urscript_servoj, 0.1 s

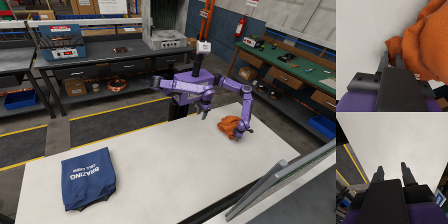R joints 148 44 56 110 -15 -108 -3, 423 -179 1132, 0 0 -100, 100 0 0, 50. L joints 93 29 70 78 67 98 62, 549 172 842, -11 12 -99, -69 70 17, 22. Torso joints 729. Base. Camera 1039 -821 1909, -64 38 -67, 45 89 7
servoj([2.5890, 0.7737, 0.9797, 1.9132, -0.2698, -1.8900, -0.0502]) # right
rq_move(120) # right
servoj([1.6212, 0.5092, 1.2152, 1.3676, 1.1656, 1.7111, 1.0856]) # left
rq_move(196) # left
set_torso([0.729])
set_base([0.000, 0.000, 0.0000])

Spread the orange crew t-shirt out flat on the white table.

servoj([2.5881, 0.7720, 0.9799, 1.9115, -0.2697, -1.8900, -0.0504]) # right
servoj([1.6091, 0.5625, 1.2377, 1.4238, 1.1620, 1.6579, 1.1173]) # left
rq_move(215) # left
set_base([0.000, 0.000, 0.0001])
